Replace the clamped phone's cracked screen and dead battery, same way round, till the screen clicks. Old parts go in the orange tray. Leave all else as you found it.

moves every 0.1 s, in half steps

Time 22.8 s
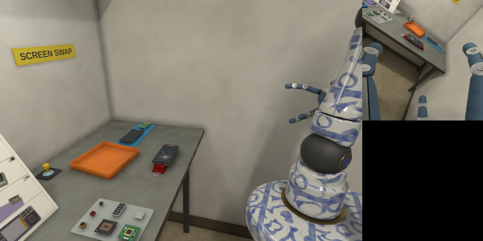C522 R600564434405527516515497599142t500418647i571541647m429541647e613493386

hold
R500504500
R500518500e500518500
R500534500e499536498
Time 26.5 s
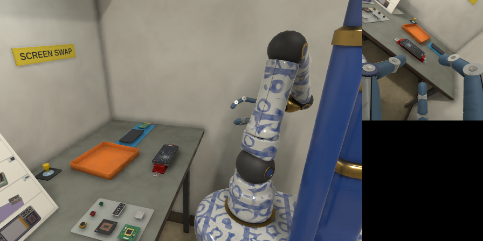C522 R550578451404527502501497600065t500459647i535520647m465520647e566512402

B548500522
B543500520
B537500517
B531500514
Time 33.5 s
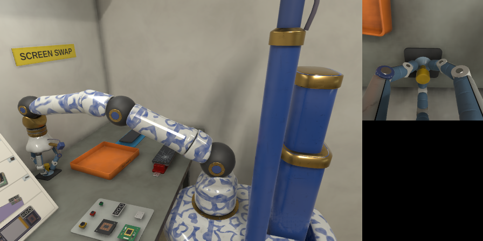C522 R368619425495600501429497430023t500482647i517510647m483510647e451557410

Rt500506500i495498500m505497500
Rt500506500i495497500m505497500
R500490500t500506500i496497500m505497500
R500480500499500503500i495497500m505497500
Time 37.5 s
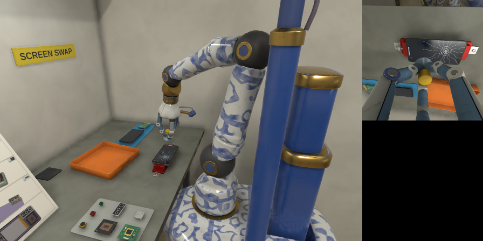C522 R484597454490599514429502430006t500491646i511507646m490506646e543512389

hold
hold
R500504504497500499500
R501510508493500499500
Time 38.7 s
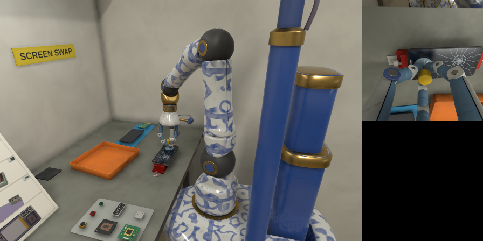C522 R484613461496600492427492432006t500491646i511507646m490506646e522510404

hold
R500504500i484491491m515493492
Rt500511494i483490490m517492490
Rt500513493i481489488m518491489
R500502500i480488487m519490488
R500496500
R500490500
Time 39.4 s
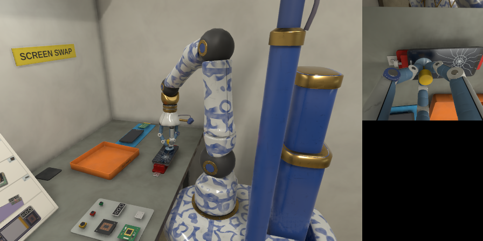C522 R484613461496600493427492432006t500492646i511507646m490507646e522510404

R500482500t500511494i482490489m516492490
R500478500t500509495i484492491m515493492
R500486500i485492492m514494493
Ri485492491
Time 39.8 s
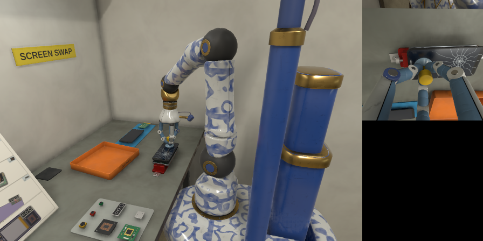C522 R484609461496600493427492432006t500492646i511507646m490507646e524510403

Rm514493492
Rt501510495i483490490m516492491
R499496498t501512493i480489487m519490488
R495488498t501513493
R488476497503500501500i479489487
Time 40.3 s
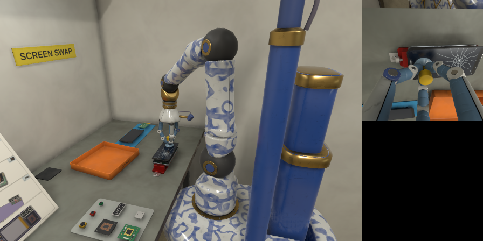C522 R484608460496600493427492432006t500492646i511507646m490507646e524510402

R473462494513500505500
R463452490522502510500t501511495i482490489m517492490
R452454486526504515500t501509495i484491490m515493491
R445464485527506517500t501511494i482490489m517492490
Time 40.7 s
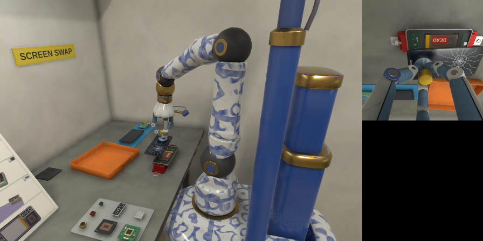C522 R478600459491600504427496432006t500492646i511507646m490507646e533510396

R430476485523506518500t501513493i480490487m519491488
R415486485516504517500t501513493i479489487
R403494488507506510500t501513493m519490488
R399498490496506500500t501513493
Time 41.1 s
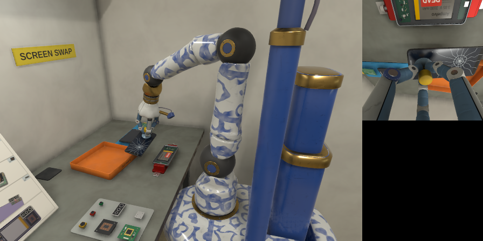C522 R458595456480596519424497435006t500492646i511507647m490507646e531510396

R396498491492506486500
R398500492491506475500
R405508492492506473500
R418518492494506476500
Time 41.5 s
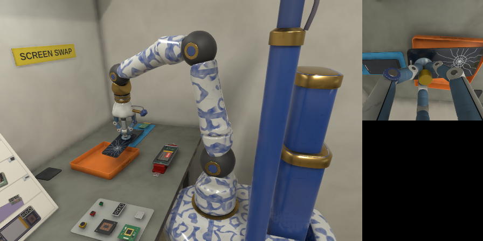C522 R439595454494599515421504438006t500492646i511507647m490506646e507512405

R443520494498504486500
R468518497
R488510499
hold
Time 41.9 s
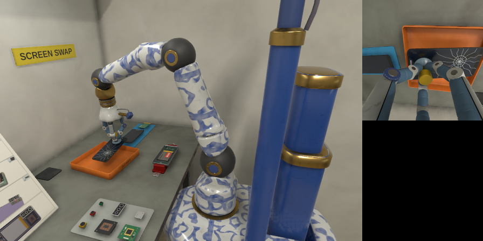C522 R429600453503599513421510440006t500492646i511507647m490506646e497516409

hold
hold
hold
R504510500
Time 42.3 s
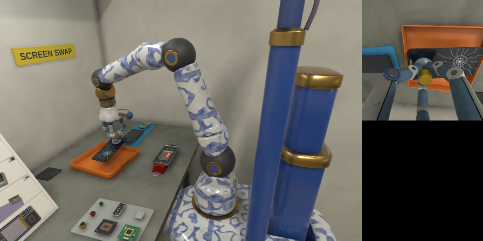C522 R429600453503599513421510440006t500492646i511507647m490506646e497516408

R508526499501500502500
R513542499503502501500
R514552498503502501500t501511494i481490488m518492489
R508548499t501513493i479489486m520491487
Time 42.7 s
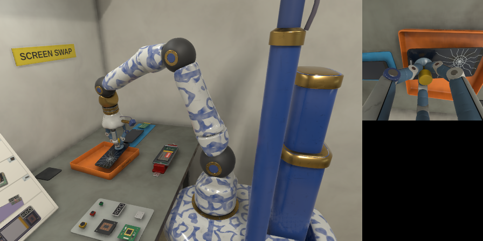C522 R431608453502599514420510441006t500492646i511507647m490506646e497516408

R504538498501500502500t501513493
R502530499t501513493
R500528500t501508496i484492491m514494492
R500526500t501508496
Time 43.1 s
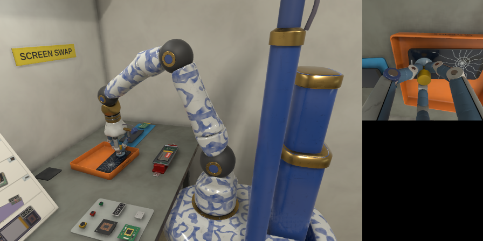C522 R431615453501599515420510441006t500491647i511507646m490506646e495516409

R501522497502500499500t501509496
R498512496511500495500t501510495
R497504493522500490500
R496504491526500489500t501512494i483492490m517494491
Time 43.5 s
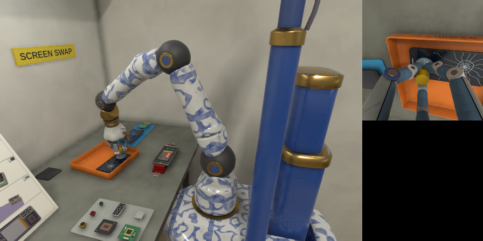C522 R431618452505597522420517442007t500490647i510507646m489505646e493517408

R496504491526500489500t501514492i482491489m519493489
R498506495516500493500t501516491i481490488m521493488
hold
R501506502t501515492i482491489
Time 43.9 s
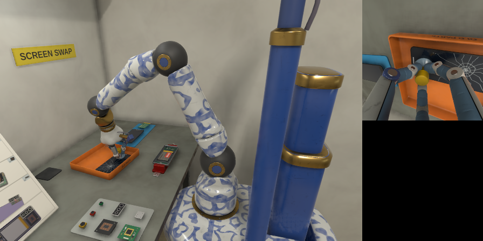C522 R431617451509594533421527444006t500490647i510506645m489505646e491518405

hold
R501504502
R501494502
R503480501
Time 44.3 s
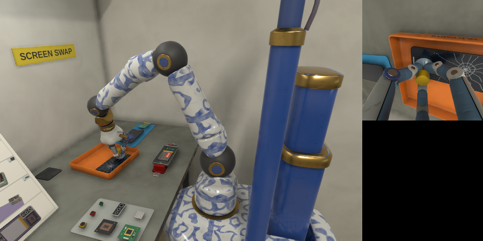C522 R431617451509594533421527444006t500491647i510506646m490506646e491517405

R518460501497498508500t501512494i484491491m518494490
R534446498491496519500t501509495i486493492m515494491
R547446497488494527500
R551456497486492528500t501510495i485492491m516494491
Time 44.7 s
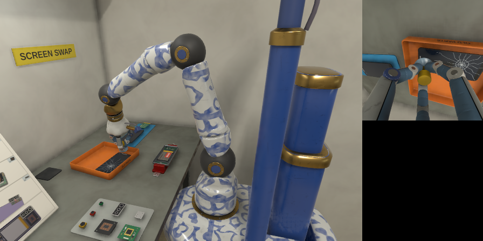C522 R437607450497596528421514441006t500491647i511507646m490507646e506512403

R562466497484492529500t501512494i483491490m518492490
R573474496486492528500t501513493i481490488m520491488
R586482493491492515500t501509495i486493492m515494492
R597490488494494501500
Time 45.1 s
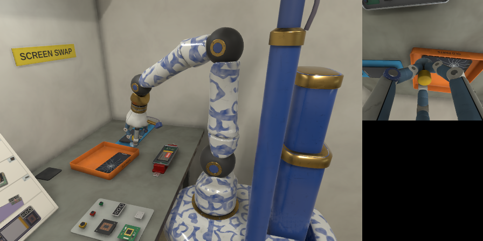C522 R449602450478596519423495436006t500491647i511507646m490507646e529510397

R598496485495494489500t501511494i484492490m517493490
R599498487495494483500t501512493i482491489m519492488
R594500489495494483500t501514492i480490487m520491487
R583500490494496485500
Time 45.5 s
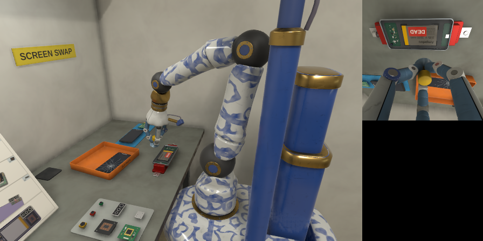C522 R473601446484598514427498432006t500492646i511507646m490507646e544512392

R562498492495498489500e539510489
R538498497e526506495
R517500499
R506500499501500497500t500509496i486493492m515494492
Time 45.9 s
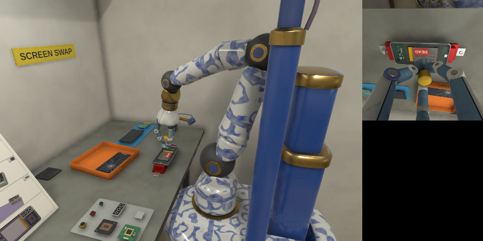C522 R482601445488599512427500431006t500492646i510507646m490507646e550513390

hold
hold
R498506505497500497500
R497516512491500495500
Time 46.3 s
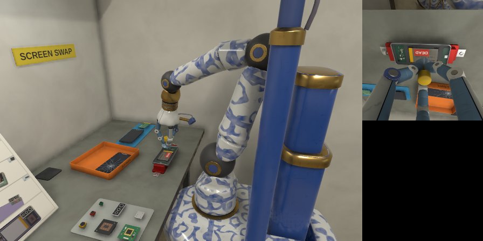C522 R483601445489599512427500431006t500491647i511507646m490507646e550513390

R494530520483500492500
R492540527479500492500
R493544525483500492500
R498542516489500494500
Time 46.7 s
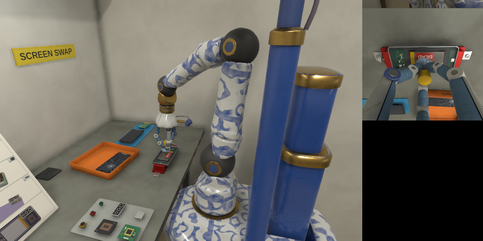C522 R481608449494600500427496431006t500491647i511507646m490507646e534510398

R501532506t500511494i484492491m517493490
R499520503t500509495i486493492m515494491
R500510500
Rt500510495i484492491m516493491
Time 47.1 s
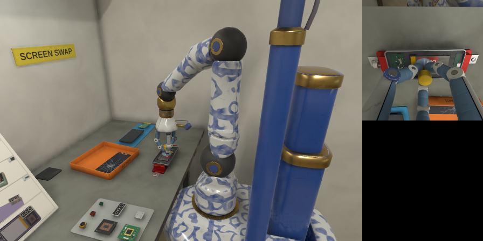C522 R481614451496600497427495432006t500492647i511507646m490507646e529509400

Rt500511494i483491490m518492490
Rt500513493i481490488m519491488
R500502500i480490487m520490487
R500492500
R497480499i480490488m520491488
R490462498503500503500
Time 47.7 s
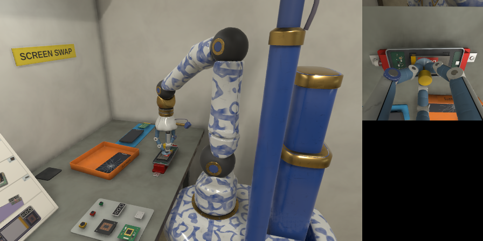C522 R481611451496600497427495432006t500492646i510507646m490507646e530510400

R477446497510500507500
R456448493518502512500t501508496i485493492m515493492
R440458492523504518500t501509495i484492491m516493491
R422476491523504523500t501511494i483491489m518492489
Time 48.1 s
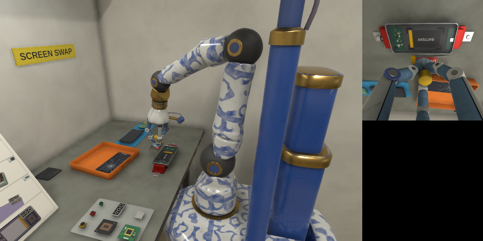C522 R470601450486598511426497432006t500492646i511507646m490507646e538510396

R409490492519504524500t501512493i481490488m520491488
R399500494510504518500t500513493i480489487m521490487
R395500496499506513500
R392502497496506511500i480490487
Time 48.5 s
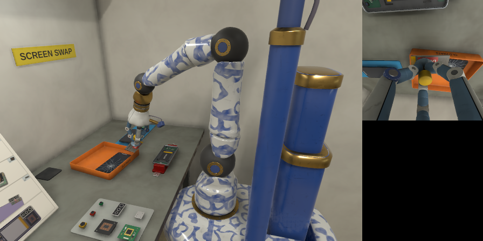C522 R451601449476596517425493435006t500492646i511507646m490507646e530509398

R392502497497504508500
R392500497498504496500
R392500497498506486500
R399500499500508476500
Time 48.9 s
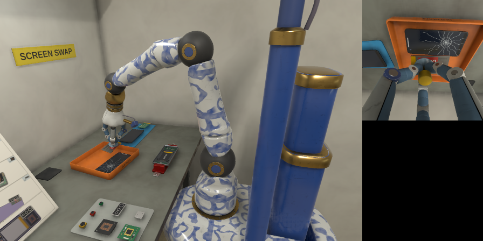C522 R425601448482597516421496438006t500492646i511507646m490507646e508511403

R410498498502506471500
R413504497504506470500
R420510498506506473500
R443516499504504483500
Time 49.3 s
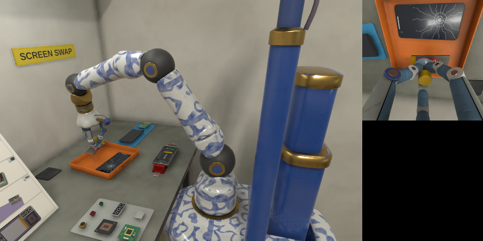C522 R410601447503598519420513442006t500492646i511507646m490507646e482522406

R467518499501500493500
R485510500
R496504500
hold
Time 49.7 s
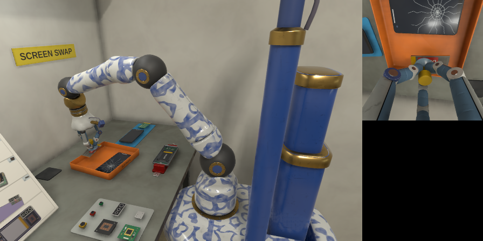C522 R405604447506598519420516442006t500492646i511507646m490507646e476526406

hold
R502510504499500503500
R503522507496498506500
R507538510492496508500
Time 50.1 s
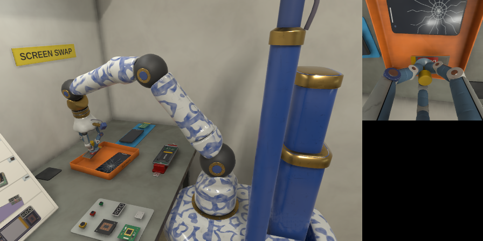C522 R406607448503598518420513441006t500492646i511507646m490507646e477526407

R507550510492496508500
R503548507496498506500
R501536502
R503526501
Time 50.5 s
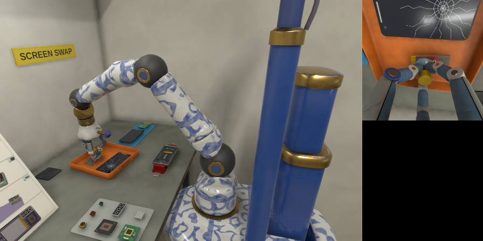C522 R406616449500599515421509440006t500492646i511507646m490507646e476526409

R502520499t500510494i482492489m518492489
R498512496509500496500t500508495i486494492m516494491
R497506493520500491500t500511494i485493492m518494490
R496506491527500488500t500513493i483492491m520493488
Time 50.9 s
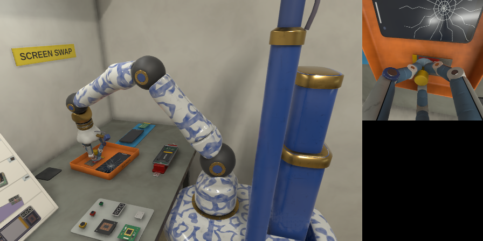C522 R406618448502598521421515440007t500490647i510506645m489505646e475527407

R496506491526500489500t500516492i482492490m522492487
R496506495518500492500
Rt500516491i483492491m522493487
hold
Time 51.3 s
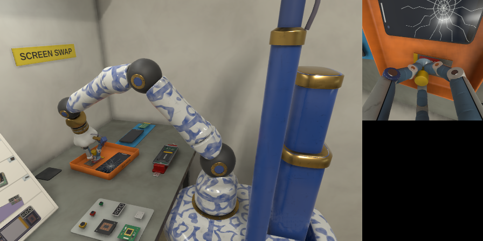C522 R406618448507594533422526443006t500490647i509506645m489505646e473528402

R500508500
R500506500
R501496502
R502484504500500500500
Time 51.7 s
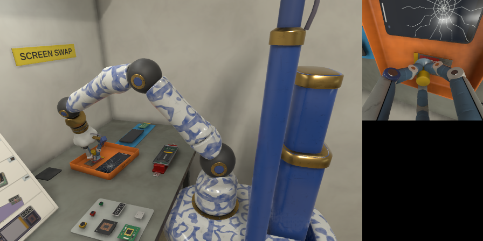C522 R406617448507594533422526443006t500492646i510507646m490506646e473528402

R509464516495500509500
R518446525491498519500t500509495i487493493m516494491
R523448533490496526500t500509496
R525458537489494529500
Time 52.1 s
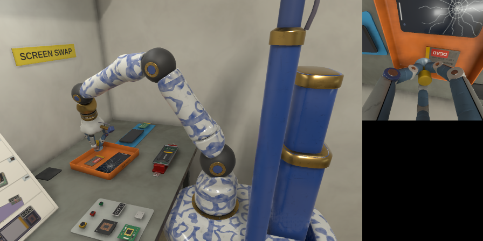C522 R409607453492596527421511440006t500491646i511507646m490507646e483522405

R527468543488494532500
R531472552488494532500
R537480569493496525500
R541486583498498516500
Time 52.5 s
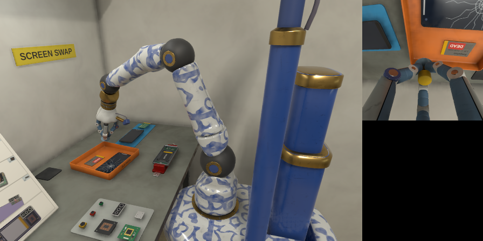C522 R416602466472594520423491437006t500491647i511507646m490507646e496516410

R543494588502498505500
R545498592506500499500
R543500593507500497500
R543500593508500494500
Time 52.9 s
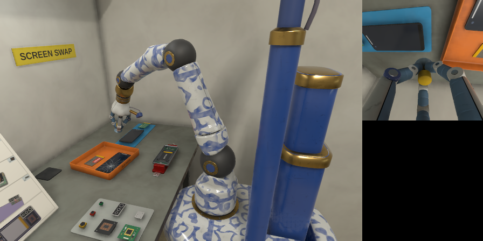C522 R425601486472593524423493436006t500491647i511507646m490507646e497517416

R543500593508502494500
R540500592507502497500
R541500593507500495500i486494493m516493491e486518537
R542500595505500491500
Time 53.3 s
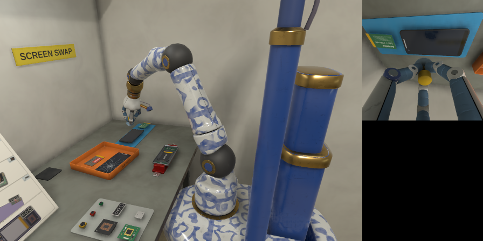C522 R434601506476593528423500436006t500491647i511507646m490507646e495520424

R540498596499500487500t500510494i485494492m517492490
R540498596494500485500t500512493i483493490m518491488
R537500589492500486500t500510494i485494492m517492490
R532500578492500491500t500509496i486494493m516492491
